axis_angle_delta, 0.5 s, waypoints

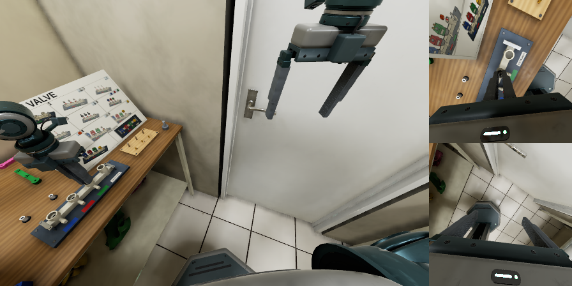R 391 -267 315, 0 0 -100, -12 -99 0, 128. L 468 390 61, 0 0 -100, 0 -100 0, 11. Base. Camera 133 -13 514, 69 -12 -72, -18 -98 0

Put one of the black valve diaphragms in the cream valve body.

right position: 0.0 0.0 0.0; rotation: 1.00 0.05 0.00 0.1
left position: 0.0 0.0 -0.1; gripper: 2.1
base: 0.0 0.0 0.0
